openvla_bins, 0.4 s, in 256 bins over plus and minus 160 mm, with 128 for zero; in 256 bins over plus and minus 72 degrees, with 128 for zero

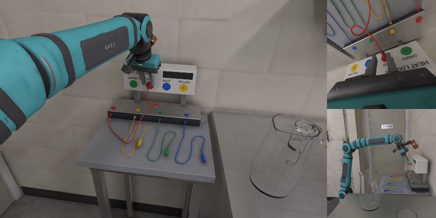R -60 -106 746, 10 60 79, -95 -19 26, 26. Camera 1374, 3 -87 -50

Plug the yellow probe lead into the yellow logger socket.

125 148 94 124 190 166 60
